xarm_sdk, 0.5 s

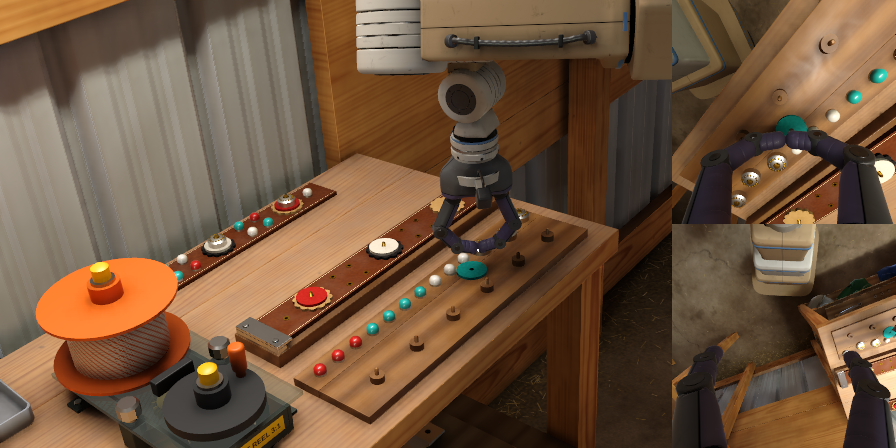R 284 16 303, 0 0 -100, 0 100 0, 126, tips 0 -74 146, 0 74 147. L 319 377 51, 0 0 -100, 34 94 0, 0, tips 0 9 130, 0 -6 131. Base. Camera -618 887 717, 83 -28 -49, -37 -92 -11
right.set_servo_cartesian([284.4, 15.9, 303.4, -179.9, -0.1, -180.0])
right.set_gripper_position(850)
right.move_thumb(0.0, -74.4, 146.1)
right.move_index(0.0, 73.6, 146.7)
left.set_servo_cartesian([319.2, 377.0, 50.9, -180.0, -0.1, 160.3])
left.set_gripper_position(0)
left.move_thumb(0.0, 9.4, 130.1)
left.move_index(0.0, -5.9, 130.7)
base.move(0.0, 0.0, 0.0)

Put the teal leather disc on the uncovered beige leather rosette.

left.set_servo_cartesian([321.2, 377.7, 50.6, -179.8, -0.1, 169.7])
left.set_gripper_position(324)
left.move_thumb(0.0, 32.7, 131.2)
left.move_index(0.0, -32.1, 131.8)
